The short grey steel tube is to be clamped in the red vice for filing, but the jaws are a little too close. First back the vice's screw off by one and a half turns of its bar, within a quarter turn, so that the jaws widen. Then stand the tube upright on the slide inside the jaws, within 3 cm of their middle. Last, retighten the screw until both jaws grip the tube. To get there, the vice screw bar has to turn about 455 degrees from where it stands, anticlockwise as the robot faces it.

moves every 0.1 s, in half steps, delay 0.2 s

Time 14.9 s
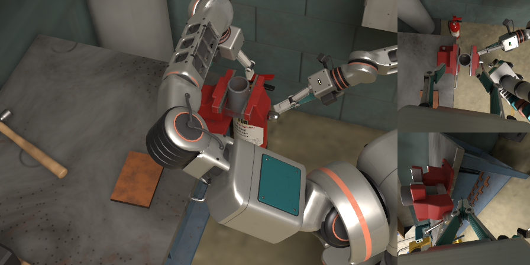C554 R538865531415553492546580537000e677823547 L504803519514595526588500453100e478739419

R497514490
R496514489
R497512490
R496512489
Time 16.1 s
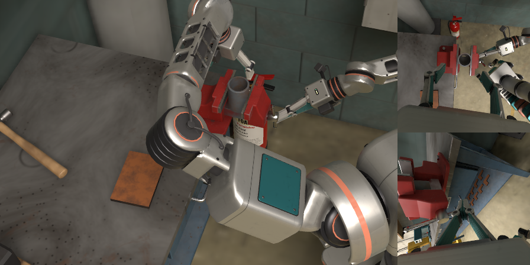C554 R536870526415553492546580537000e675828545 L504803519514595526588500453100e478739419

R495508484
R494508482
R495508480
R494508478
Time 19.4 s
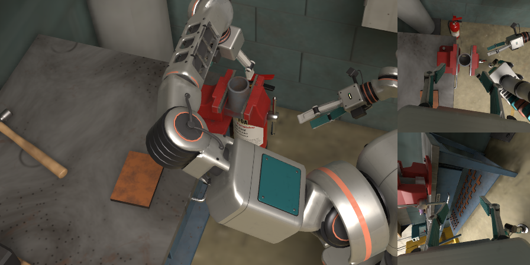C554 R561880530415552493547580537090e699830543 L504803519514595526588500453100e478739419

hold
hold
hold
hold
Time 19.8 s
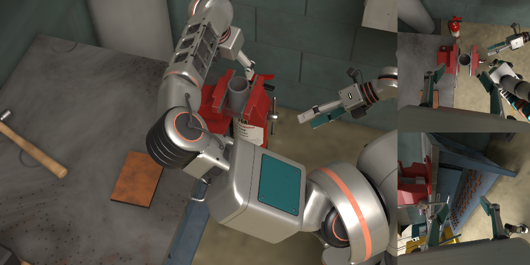C554 R561880530415553493547580537090e699830543 L504803519514595526588500453100e478739419

done
